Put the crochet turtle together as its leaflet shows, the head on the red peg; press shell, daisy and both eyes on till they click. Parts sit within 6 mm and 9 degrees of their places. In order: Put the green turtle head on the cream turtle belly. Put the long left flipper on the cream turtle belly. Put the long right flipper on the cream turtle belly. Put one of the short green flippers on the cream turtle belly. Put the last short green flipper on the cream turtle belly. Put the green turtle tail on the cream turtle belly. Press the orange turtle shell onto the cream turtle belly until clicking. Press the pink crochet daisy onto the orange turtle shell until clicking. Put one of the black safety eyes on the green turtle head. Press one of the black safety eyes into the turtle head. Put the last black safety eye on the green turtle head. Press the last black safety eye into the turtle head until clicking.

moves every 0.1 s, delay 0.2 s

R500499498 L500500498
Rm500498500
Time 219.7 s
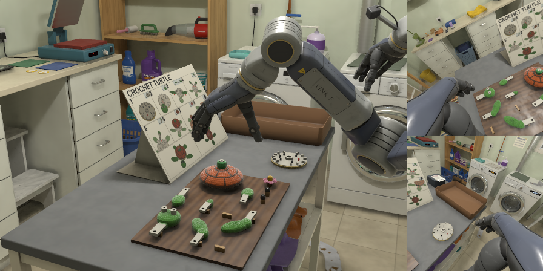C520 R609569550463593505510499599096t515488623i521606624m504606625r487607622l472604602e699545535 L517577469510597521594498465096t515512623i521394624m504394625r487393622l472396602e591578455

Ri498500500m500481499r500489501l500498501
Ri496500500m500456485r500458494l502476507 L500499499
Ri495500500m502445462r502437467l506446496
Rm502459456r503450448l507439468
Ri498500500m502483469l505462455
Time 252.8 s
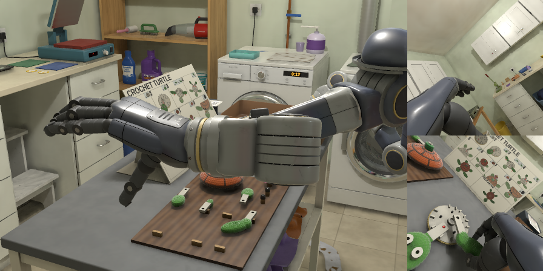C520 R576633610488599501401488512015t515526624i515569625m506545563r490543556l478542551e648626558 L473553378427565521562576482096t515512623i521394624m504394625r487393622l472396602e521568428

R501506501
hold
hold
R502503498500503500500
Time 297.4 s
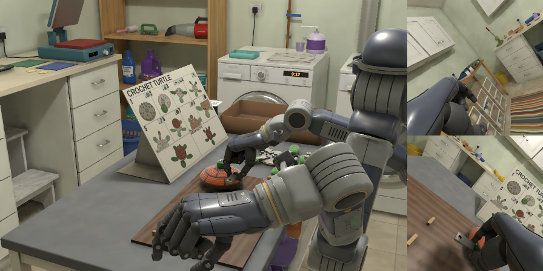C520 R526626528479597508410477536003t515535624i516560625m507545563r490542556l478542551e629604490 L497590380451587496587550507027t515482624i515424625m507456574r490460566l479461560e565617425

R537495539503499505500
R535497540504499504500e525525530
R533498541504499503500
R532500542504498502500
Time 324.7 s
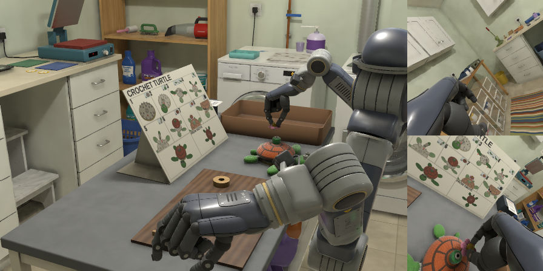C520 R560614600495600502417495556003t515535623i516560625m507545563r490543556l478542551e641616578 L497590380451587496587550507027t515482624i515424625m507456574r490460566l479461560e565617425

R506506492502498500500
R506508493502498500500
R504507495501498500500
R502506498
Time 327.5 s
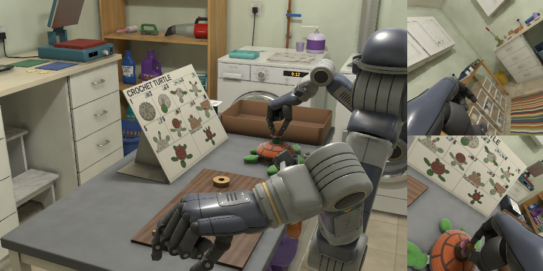C520 R561620597495600504415493553002t515535624i516560625m507545563r490543556l478542551e645621571 L497590380451587496587550507027t515482624i515424625m507456574r490460566l479461560e565617425

Rt501505499i501496499
Rt500499500i500501500
Rt500498500i500502500
Rt500496500i500502500
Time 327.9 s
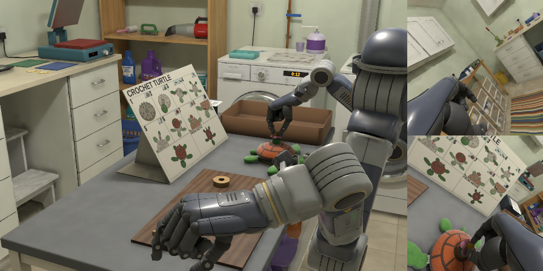C520 R561621597495600504415493553003t515535624i516561625m507545563r490543556l478542551e646621571 L497590380451587496587550507027t515482624i515424625m507456574r490460566l479461560e565617425

Rt500496500i500503500
hold
Rt500497500m500499503r500499502l500499502
Ri499501500m500499506r500499504l500499503
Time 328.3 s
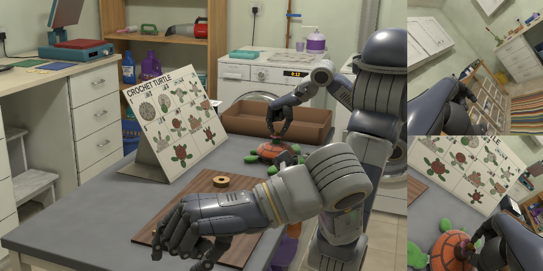C520 R562621597495600504415493553009t515530624i516564625m507545563r490543556l478542551e646621571 L497590380451587496587550507027t515482624i515424625m507456574r490460566l479461560e565617425

Rr500497505l501498506
R501498500t500498501i499502500r500499506l500499504
R501490499m499500502
R500482495501499502500m499500502r500501503l500500502
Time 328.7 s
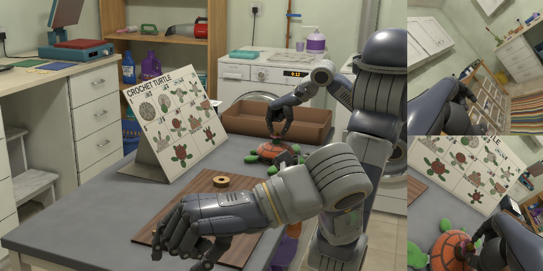C520 R561620597495600504415493553011t515528624i515566625m507544568r490540561l479540555e646621571 L497590380451587496587550507027t515482624i515424625m507456574r490460566l479461560e565617425

R498485484503496507500m500500502r500500502
R496492472506493511500m500500502r500500502e512511480
R495497462506490512500m500500502l500500502
R493500457505489511500m500500502
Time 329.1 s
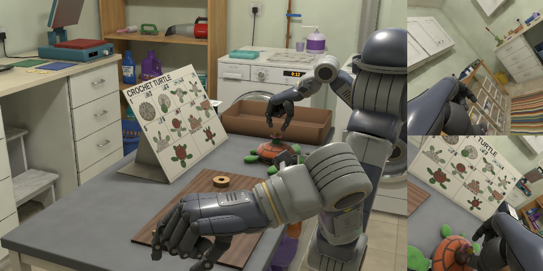C520 R560615592488599507414486549014t515527625i515568625m506543570r490541565l478540558e645620571 L497590380451587496587550507027t515482624i515424625m507456574r490460566l479461560e565617425

R491503453503488509500m500500502
R490505451501487506500m500500502l501499501
R489505451500487503500m500500502
R489506451500487502500
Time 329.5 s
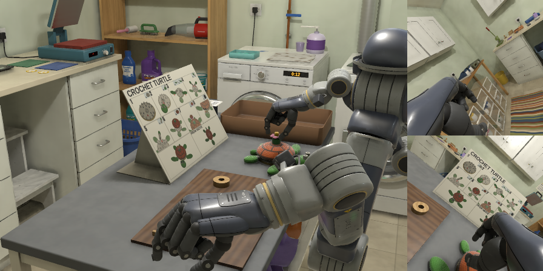C520 R556615573472595510410470533014t515527625i515568626m506543572r490541566l478540559e651626557 L497590380451587496587550507027t515482624i515424625m507456574r490460566l479461560e565617425

R489507451500487500500
R489508451500487498500
R489508452499487497500
R489509453499487495500e477492522
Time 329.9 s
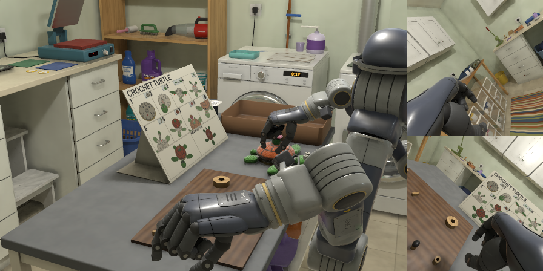C520 R550618551469595504406469514014t515527625i515568626m506543574r490541566l479539560e651627553 L497590380451587496587550507027t515482624i515424625m507456574r490460566l479461560e565617425

R489509456500488491500
R490509461500489487500
R490508466500491485500
R492508472501493485500
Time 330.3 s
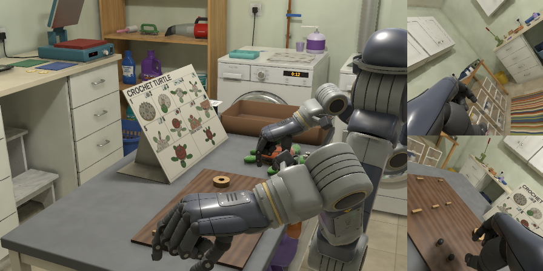C520 R546622531480598500402480497014t515527625i515568626m506543574r490541566l479539560e640623562 L497590380451587496587550507027t515482624i515424625m507456574r490460566l479461560e565617425

R495510481501495489500
R498512490500497494500
R500508497500499498500
R502503499
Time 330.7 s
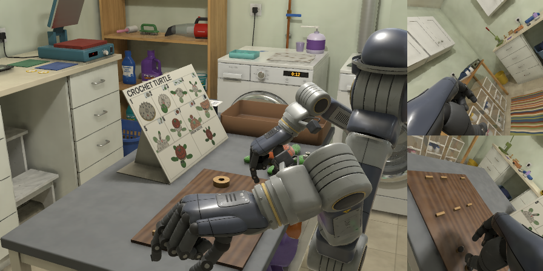C520 R543627520499600500401499487014t515527625i515568626m506543574r490541566l479539560e622616567 L496590380451587496587549507027t515482624i515424625m507456574r490460566l479461560e565617425

hold
hold
R500506500
R500513500
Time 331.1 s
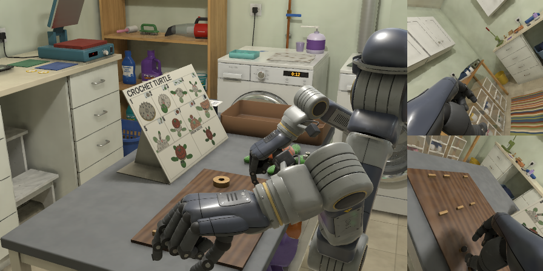C520 R543629520500600500401500487014t515527625i515568625m506543574r490541566l479539560e622616566 L497590380451587496587550507027t515482624i515424625m507456574r490460566l479461560e565617425

R501516500
R501515500t500503500i500496500
R501513500t501506499i501495499l500500499
R501511500t500503500i500497500
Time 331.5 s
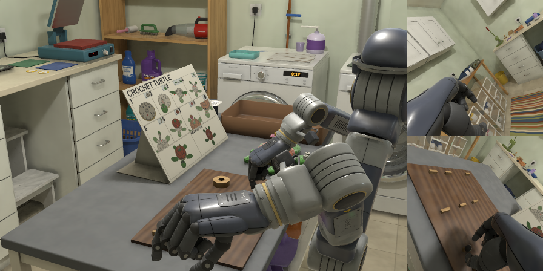C520 R543634519500600500401500487014t515527625i515568626m506543574r490541566l479539560e625617565 L497590380451587496587550507027t515482624i515424625m507456574r490460566l479461560e565617425

R501506500
Rt500499500
hold
Rt500505500i500495500
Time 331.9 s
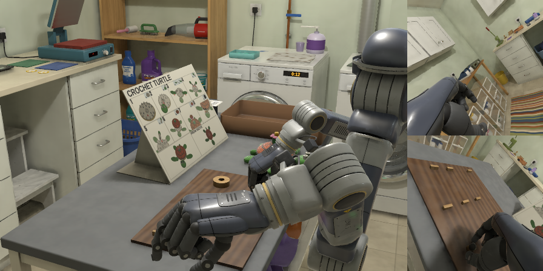C520 R543638519500600500401500487008t515530625i515564626m506543574r490541566l479539559e627619564 L497590380451587496587550507027t515482624i515424625m507456574r490460566l479461560e565617425

hold
Rt500505500i501494500
Rt500506500i501496500
Rt500505498i501494498
Rt501510496i502489496m500500497r500500497l500501498
